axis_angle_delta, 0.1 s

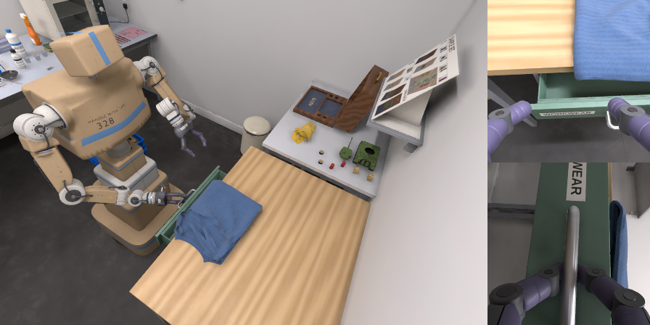R 490 -29 725, 82 57 -4, 3 3 100, 0, tips 0 -5 146, 0 4 145. L 464 120 940, 72 0 -70, -1 -100 0, 70, tips 0 44 146, 0 -43 147. Base. Camera 985 -517 1795, -27 61 -75, 86 50 10

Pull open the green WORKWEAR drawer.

right position: -0.8 0.2 0.1; rotation: 0.61 -0.21 0.76 0.3; thumb: 0.0 3.3 -2.3; index: 0.0 -4.0 -3.2
left position: 0.0 0.0 0.0; rotation: 0.90 -0.43 0.04 0.1; thumb: 0.0 0.0 0.0; index: 0.0 0.0 0.0
base: 0.0 0.0 0.0
